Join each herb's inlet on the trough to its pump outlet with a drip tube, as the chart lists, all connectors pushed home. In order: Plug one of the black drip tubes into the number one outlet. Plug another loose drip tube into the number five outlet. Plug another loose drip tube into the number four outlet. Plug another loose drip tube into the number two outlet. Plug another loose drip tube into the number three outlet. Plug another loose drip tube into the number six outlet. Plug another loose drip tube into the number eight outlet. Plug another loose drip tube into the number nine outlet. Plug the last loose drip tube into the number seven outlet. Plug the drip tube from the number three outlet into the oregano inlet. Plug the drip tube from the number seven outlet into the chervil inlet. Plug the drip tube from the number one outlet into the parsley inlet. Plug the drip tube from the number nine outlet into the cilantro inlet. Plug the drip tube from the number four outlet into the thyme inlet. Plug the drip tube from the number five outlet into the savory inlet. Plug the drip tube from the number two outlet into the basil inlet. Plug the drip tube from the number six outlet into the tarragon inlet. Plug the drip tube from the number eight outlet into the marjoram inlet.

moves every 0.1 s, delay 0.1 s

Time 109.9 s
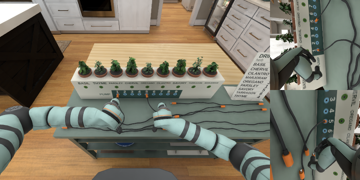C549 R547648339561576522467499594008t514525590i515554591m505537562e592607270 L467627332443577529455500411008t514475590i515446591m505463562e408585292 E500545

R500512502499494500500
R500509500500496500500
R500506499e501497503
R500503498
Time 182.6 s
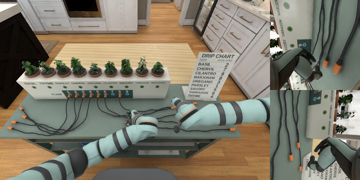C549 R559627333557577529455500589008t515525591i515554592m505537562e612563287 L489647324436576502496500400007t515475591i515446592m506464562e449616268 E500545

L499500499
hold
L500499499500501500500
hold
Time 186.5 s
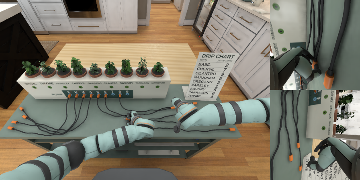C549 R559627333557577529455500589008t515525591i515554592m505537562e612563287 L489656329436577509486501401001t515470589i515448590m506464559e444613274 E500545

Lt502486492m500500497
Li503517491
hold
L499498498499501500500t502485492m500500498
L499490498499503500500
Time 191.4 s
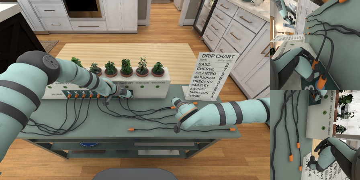C549 R559627333557577529455500589008t515525591i515554592m505537562e612563286 L489646363503589546400500507001t516470589i515450591m506462553e438548311 E500545

L499497503e504501500
L499497504500502500500e503503500
L499498505500503500500e505503500
L499499506
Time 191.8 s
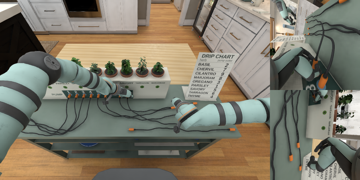C549 R559627333557577529455500589008t515525591i515554592m505537562e612563287 L489646364504589546400500510001t517470589i515450591m506462553e438548311 E500545

L499498506501501500500
L498498506t498484492
hold
L498498505500500500500t499484492
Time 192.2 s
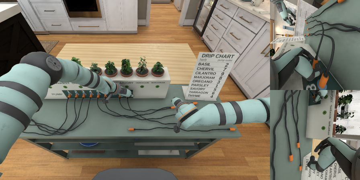C549 R559626333557577529455500589008t515525591i515554592m505537562e612563287 L489645365505589546401500511001t519470589i515450591m506462553e439549312 E500545

hold
hold
L498499502500497500500e493503499
L497499499500495500500e487504499
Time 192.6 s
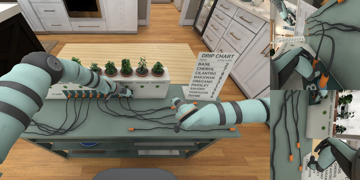C549 R559627333557577529455500589008t515525591i515554592m505537562e612563287 L489645365504589546401500510001t519470589i515450591m506462553e438549311 E500545

L496499499500496500500e488504499
L496499499500497500500
L496499500500499500500
L497498501500501500500
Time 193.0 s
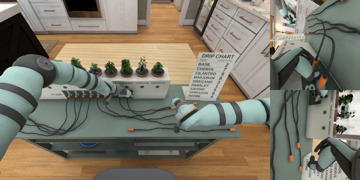C549 R559627333557577529455500589008t515525591i515554592m505537562e612563286 L488646363502589546400500506001t517470589i515450591m506462553e434550310 E500545

L497498501
L497498501500501500500
hold
hold
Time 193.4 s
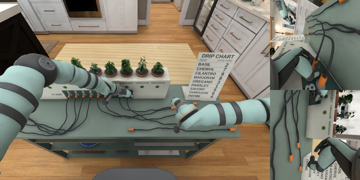C549 R559627333557577529455500589008t515525591i515554592m505537562e612563286 L488646363503589546400500508001t517470589i515450591m506462553e435550311 E500545

L497499503501500500500
L497499504501502500500
L497499506500502500500
L497499507500502500500e505504500
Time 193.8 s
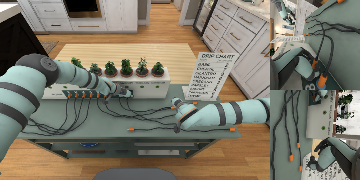C549 R559627333557577529455500589008t515525591i515554592m505537562e612563287 L488646364504589546401499511001t517469589i515450591m506462553e437550311 E500545

L497498507500502500500e501505500
L497499505e501504500
Le501502500
hold
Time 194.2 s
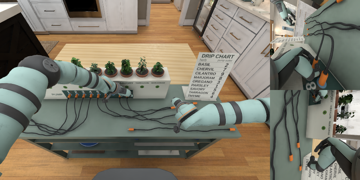C549 R559627333557577529455500589008t515525591i515554592m505537562e612563287 L488646365505589545401499513001t518469589i515450591m506462553e436551311 E500545

hold
hold
L497499502t500492496i502509495
L497499500t499500500i500501500
Lt500501500i500499500
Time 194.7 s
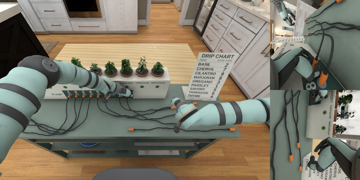C549 R559627333557577529455500589008t515525591i515554592m505537562e612563287 L488646365505589546401499513001t518470589i515449592m506462553e436551311 E500545

L497498499t500502500
L498492494501498500500t500502500i500499499
L499486488501496500500t500501500i500502499
L500486483501491500500t500502500i500500499
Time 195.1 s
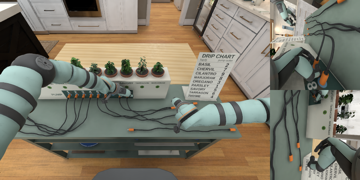C549 R559627332557577529455500589008t515525591i515554592m505537562e612563286 L488643362504588547400499510004t518472589i515447591m506462553e431548309 E500545

L501489481501486501500i500499500m500501502
L501491481501484501500t498502501m500501505e459533486
L501492483502483501500t498502501m500502506e469537485
L501495484503482502500t498502501i500499500m500501506
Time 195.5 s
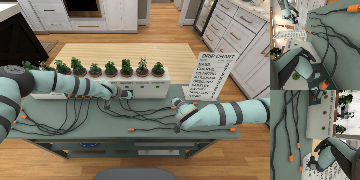C549 R559626332557577529455500589008t515525591i515554592m505537562e612563286 L489639355491588547401497486006t516474590i515446591m506463557e414560305 E500545

L502497483503482502500m500500505
L504499481503483502500t499501500
L504500481503483502500t499501500
L503501482503483502500
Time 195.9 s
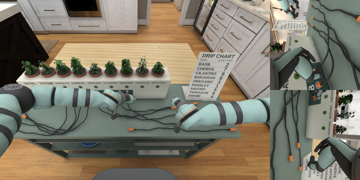C549 R559626332557577529455500589008t515525591i515554592m505537562e612563286 L489639347476586546408496460008t515475590i515446591m506464562e412572300 E500545

L503502482502483502500
L504503481502482502500
L504502481503482502500
L504502481503483502500m500500501
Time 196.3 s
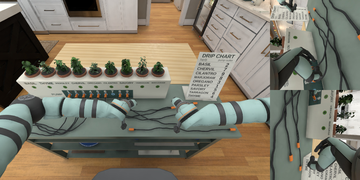C549 R559627332557577529455500589008t515525591i515554592m505537562e612563286 L490640339463584540422496437008t515475590i515446591m506463562e417582298 E500545

L504502481502483502500
L503502482502483503500e521522492
L503503482502483503500e523523490
L504503481502483502500e523526486
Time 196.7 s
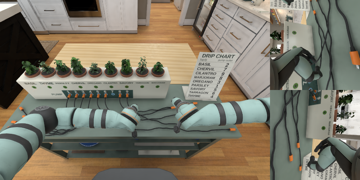C549 R559627333557577529455500589008t515525591i515554592m505537562e612563286 L492642332451581531441496419008t515476590i515446591m506463563e426593294 E500545

L504503481502483503500e524527482
L503502481502483503500e525527479
L503502481503483502500e525527476
L503504481503483502500e526527473
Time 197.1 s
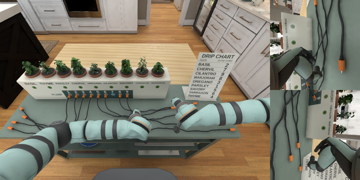C549 R559627333557577529455500589008t515525591i515554592m505537562e612563286 L493643323442579519465497406008t515476590i515446591m506463563e436605285 E500545

L503504482502483503500e528525471
L504505482502483503500e529521470
L503506483502484502500
L502507488502488502500
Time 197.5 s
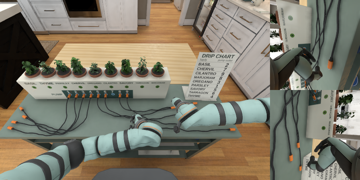C549 R559627333557577529455500589008t515525591i515554592m505537562e612563286 L494645317437577507487499401008t515476590i515446591m506463563e445613275 E500545

L501507492501493501500
L500504496501497500500
hold
L499499499500500500500
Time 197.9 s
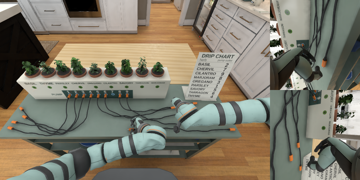C549 R559627333557577529455500589008t515525591i515554592m505537562e612563286 L495648314436577502497500400008t515476590i515446591m506463563e450616268 E500545

L499498499
hold
L499499499
L499504499
L499510500500499500500
L499514500
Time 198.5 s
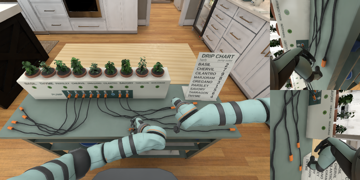C549 R559627333557577529455500589008t515525591i515554592m505537562e612563287 L495650314436577502497500400008t515476590i515446591m506463563e450616269 E500545

L499515499
L499512499
L499508499
Le499498505
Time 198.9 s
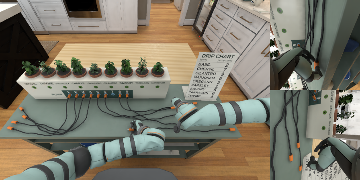C549 R559627333557577529455500589008t515525591i515554592m505537562e612563286 L495656314435576501498500400008t514476590i515446591m506463563e450615270 E500545

hold
Lt500496501i500504501
Lt501496501
hold
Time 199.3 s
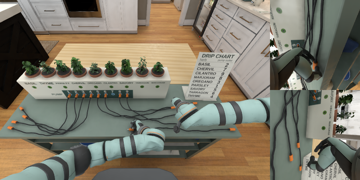C549 R559627333557577529455500589008t515525591i515554592m505537562e612563287 L495656314436577502498500400008t514475590i515446591m506463563e450615271 E500545

Li501505500
Lt501498500
Lt500502500i500501500
Lt501496497i501506497m500500499
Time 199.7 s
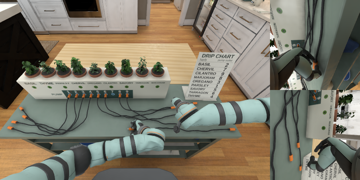C549 R559627333557577529455500589008t515525591i515554592m505537562e612563287 L495656314436577502498500400003t514472591i515448592m506463563e450615271 E500545

Lt502490494i502512494m500500497
Lt503484491i504516491
Li503515492m500500497
Li503516491m500500497
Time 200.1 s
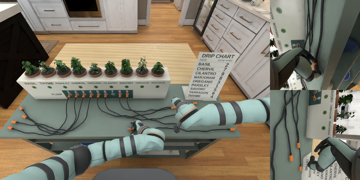C549 R559627333557577529455500589008t515525591i515554592m505537562e612563287 L495656314436577502498500400002t514471589i515449590m506463560e450615271 E500545

Lt502484491
Lm500500497
Lt502484491
hold
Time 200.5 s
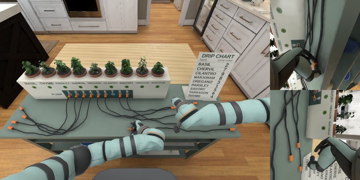C549 R559627333557577529455500589008t515525591i515554592m505537562e612563287 L495656314436577502498500400002t514471589i516449591m506463557e450615271 E500545

L499499499500500500500m500500498
hold
hold
Lt503484491i502517490m500499498
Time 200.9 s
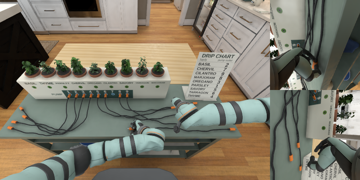C549 R559627333557577529455500589008t515525591i515554592m505537562e612563287 L495656314436577502498501400001t514471589i516449591m506463554e450615271 E500545

L499499499
hold
hold
hold
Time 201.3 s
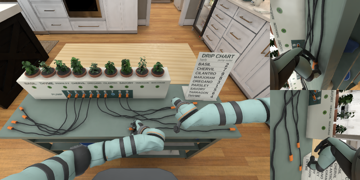C549 R559627333557577529455500589008t515525591i515554592m505537562e612563286 L495655314436577502498500400002t514471590i516450591m506462553e450615270 E500545

L499499499
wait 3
Lt503487493i502514492
Lt501495498i501506498
Lt500501500i501500500
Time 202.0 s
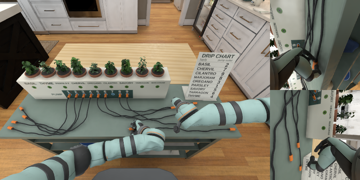C549 R559627333557577529455500589008t515525591i515554592m505537562e612563286 L495656314436577502498500400002t515471590i515450591m506462553e450615270 E500545

Li500499500
Lt500502500i500498500
Li500497500
hold
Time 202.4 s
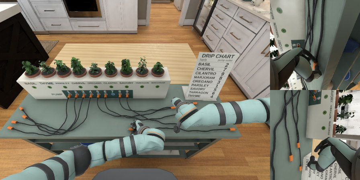C549 R559627333557577529455500589008t515525591i515554592m505537562e612563287 L495655314436577502498500400005t515473590i516448591m506462553e450615271 E500545

Lt500501499
hold
Li500498501
hold
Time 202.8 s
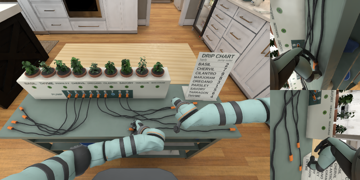C549 R559627333557577529455500589008t515525591i515554592m505537562e612563287 L495655314436577502498500400007t515474589i516447591m506462553e450615270 E500545

L500500499i499498501
L501502498
Lt500500501
hold
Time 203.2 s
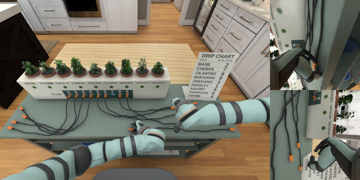C549 R559627333557577529455500589008t515525591i515554592m505537562e612563287 L495656314436577502498501400007t515474590i515446591m506462553e451615271 E500545

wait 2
Lt500498501i499501501m499501510
Lt500496501i500504501
hold
Li501505500
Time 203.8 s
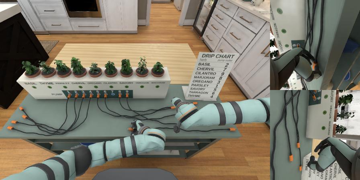C549 R559627333557577529455500589008t515525591i515554592m505537562e612563287 L495656314436577502498501400004t514472591i515447592m505464562e451615271 E500545

Lt501500499i500503499
Lt502493495i502509495m500500498
Lt503486491i503515491
Lt502485491i503516491m500500497
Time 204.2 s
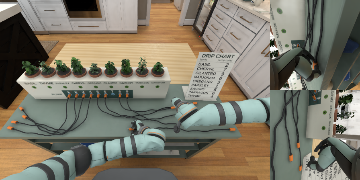C549 R559627333557577529455500589008t515525591i515554592m505537562e612563287 L495656314436577502498501400002t515471589i515448590m505464561e451615270 E500545

Lt502485492m500500497
Lt502485492
Lm501500497
Li502516491
hold
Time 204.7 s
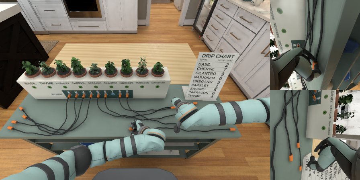C549 R559627333557577529455500589008t515525591i515554592m505537562e612563287 L495656314436577502498501400001t515470589i516449591m505464557e451615271 E500545

L499500499t502484491m500500497
L499492499499502500500
L498484500499504500500
L494480505499509499500t502488494i502513493m500499498
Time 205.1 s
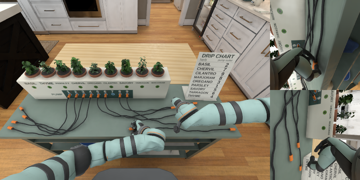C549 R559627333557577529455500589008t515525591i515554592m505537562e612563286 L495654314436577503496500400001t514470589i516450591m506463554e449615270 E500545

L490481509499515498500
L488484513498517498500t503487493i503514492e466481530
L486488515498517498500t502485491i503516490
L485491516498517498500
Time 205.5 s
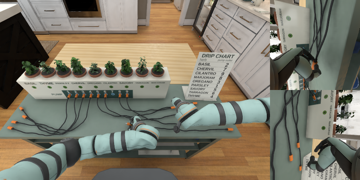C549 R559627333557577529455500589008t515525591i515554592m505537562e612563287 L491647319440579515474498403001t515470589i515450591m506462553e435608281 E500545

L485492517498517498500
L485493517498517498500t502485492
L485494517497517498500
L484494518497517498500e470463518
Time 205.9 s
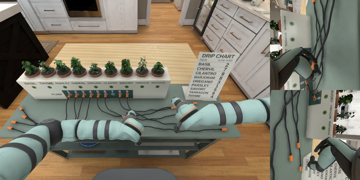C549 R559627333557577529455500589008t515525591i515554592m505537562e612563286 L485644327447580528450497414001t514469589i517450591m506462553e421594291 E500545

L484494518498517498500e471463514
L485493517498517498500
L485493517497517497500
L484494517497517497500
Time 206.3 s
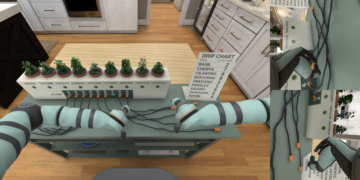C549 R559627333557577529455500589008t515525591i515554592m505537562e612563286 L479642335458583537429495430001t514469589i517450591m506462553e409580295 E500545

L484494517498517498500
L485494517498518498500
L485494517498518497500
L485495518498517497500
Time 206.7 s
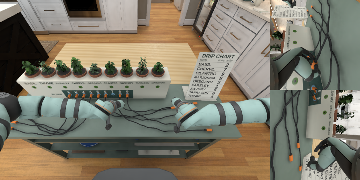C549 R559627333557577529455500589008t515525591i515554592m505537562e612563286 L473640343471585544413496451001t514469589i517450591m506462553e400568295 E500545

L485497518498517498500
L486499519498517498500
L488502519497517497500
L491507518497517497500
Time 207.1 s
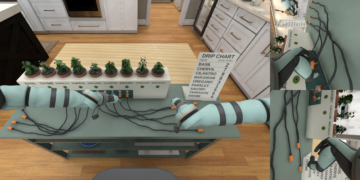C549 R559627333557577529455500589008t515525591i515554592m505537562e612563286 L468640352486587547403497476001t514469589i517450591m506462553e399557297 E500545

L494510516498517498500
L497510512499512498500
L499508508499507499500
Lt503489495i501512493
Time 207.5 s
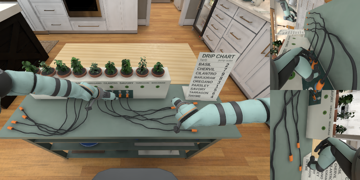C549 R559627332557577529455500589008t515525591i515554592m505537562e612563286 L466644358498588547400500496001t514469589i517450591m506462553e407552302 E500545

Lt503494498i500508496m500499499
L500499498t503495498i500507496
hold
Lm500500501
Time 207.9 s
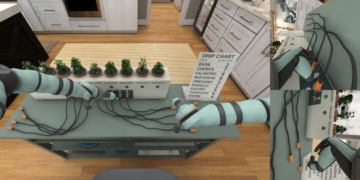C549 R559627332557577529455500589008t515525591i515554592m505537562e612563286 L466646359499589546400500498002t516471590i515450591m506462552e410552303 E500545

hold
L501498500
L502496502
L502495503
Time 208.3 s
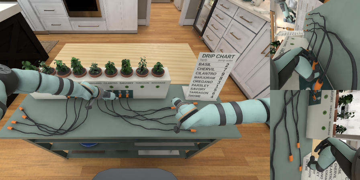C549 R559627332557577529455500589008t515525591i515554592m505537562e612563286 L466646359499589546400500498002t516471590i515450591m506462553e410552304 E500545

L502497503
L501498504
L500498504
L499499502503502500500
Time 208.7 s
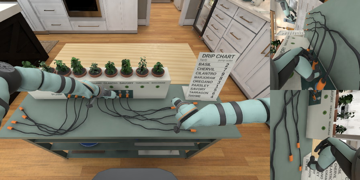C549 R559627332557577529455500589008t515525591i515554592m505537562e612563286 L467645361499589546400500498002t516471590i515450591m506462553e412551305 E500545

L497500501506505500500t500491497i502508496
L497501501506507500500t500490495i502510495
L498500502503507500500t500488494i502511493
L499499502501506500500t500487493i501513492
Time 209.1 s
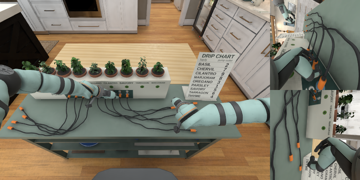C549 R559627333557577529455500589008t515525591i515554592m505537562e612563286 L466645362503585552400500506002t517471590i517450591m506462553e411554304 E500545

Lt500485492i501515491
Li500515491
hold
hold
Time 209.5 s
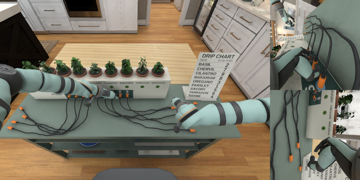C549 R559627333557577529455500589008t515525591i515554592m505537562e612563286 L466645362505585552400500510001t517470589i517450590m506462553e412553304 E500545

hold
L500499503500502500500
L500498505500504500500
L500498506500504500500
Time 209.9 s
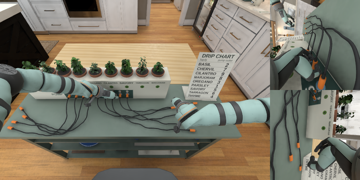C549 R559627333557577529455500589008t515525591i515554592m505537562e612563287 L467646363506585552401500512001t517470589i516450590m506462553e413553305 E500545

L499498506500503500500
L500498506501502500500
L500498507
L499498506500501500500
